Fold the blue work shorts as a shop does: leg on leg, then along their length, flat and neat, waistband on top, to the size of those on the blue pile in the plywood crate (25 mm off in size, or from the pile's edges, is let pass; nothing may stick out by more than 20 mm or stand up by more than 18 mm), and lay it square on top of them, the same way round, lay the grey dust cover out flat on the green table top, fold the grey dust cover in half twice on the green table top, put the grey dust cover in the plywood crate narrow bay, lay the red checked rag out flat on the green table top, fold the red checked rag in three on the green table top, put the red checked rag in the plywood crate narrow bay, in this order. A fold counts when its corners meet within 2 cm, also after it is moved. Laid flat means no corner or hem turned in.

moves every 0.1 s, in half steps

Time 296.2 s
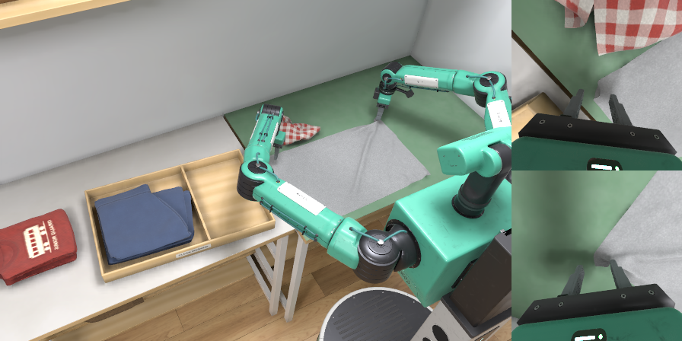C549 R642836616500600499467499406049e706749555 L521837558500600500594500467046e506763468

R500498496501500502481 L514500492500500500482
R500498494 L522500491e505498507
R499498492502500499487 L526500489500500500487e505498507
R499498492 L526498489e503496503
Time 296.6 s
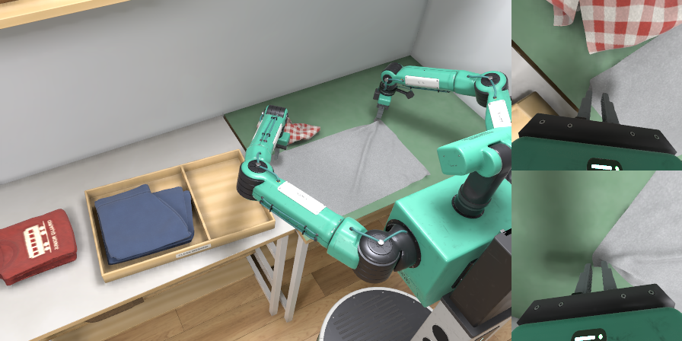C549 R642836615500600500467500406019e707749555 L525837556500600500594500467018e506762468

R500498494500500500490 L523500488500500500491
R500502496 L518504491
R503506497500500500493 L512508493500500500492
R501514497 L508516494
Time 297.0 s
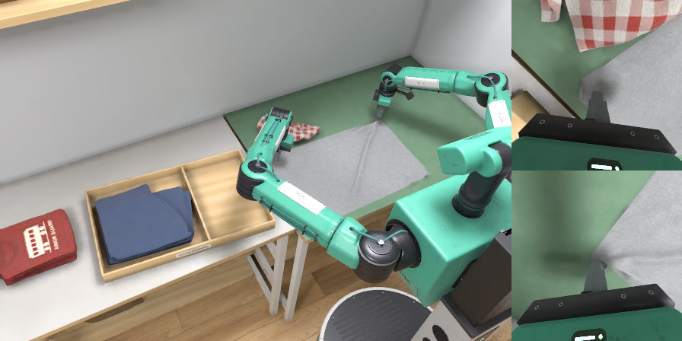C549 R642837614499600500467500406000e707749555 L528839555499600500594500467000e506762467

R500520496 L505522496
R500522496 L499518498
R501520497 L490508502
R502516499 L481500506
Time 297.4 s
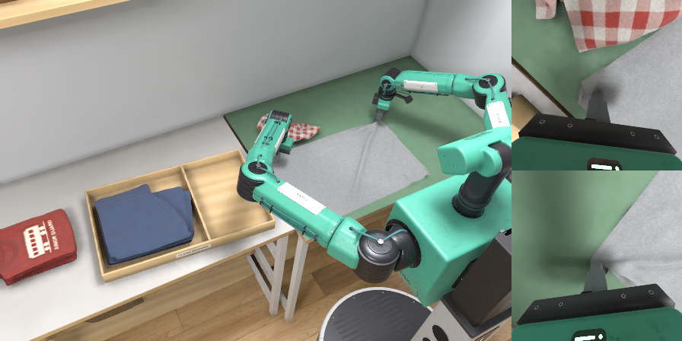C549 R642842614500600500467500406000e706752555 L528842555500600500594500467000e506764468

R500512500 L475498508
R500508504 L473498507
R500504511 L473498507
R501500519 L473500507
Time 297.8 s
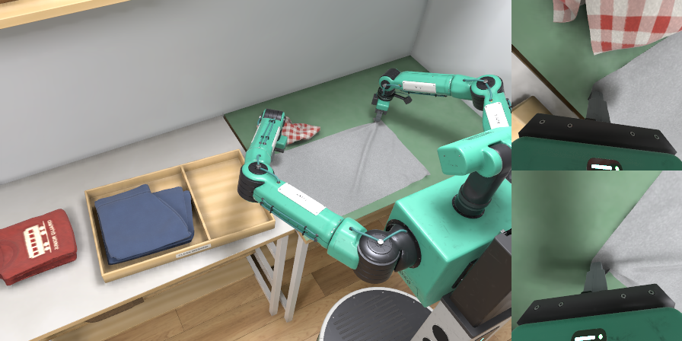C549 R642844616500600500467500406000e705753556 L522842557500600500594500467000e506765468

R502502525 L477500507
R502502521 L483502505
R503504512 L488504503
R502506506 L494508502
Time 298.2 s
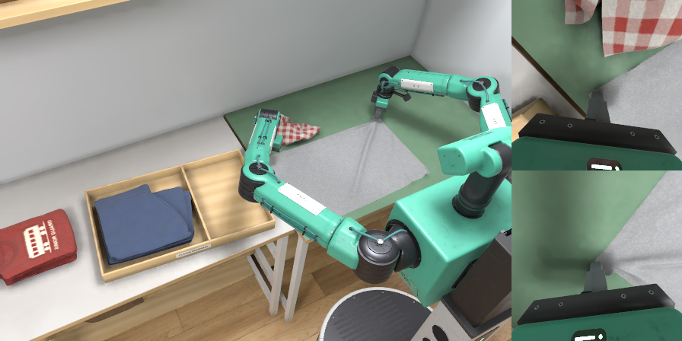C549 R642844619499600500467500406000e702755556 L518843559500600500594500467000e507766469

R502508504 L498510501
hold
hold
R502504504 L498506501
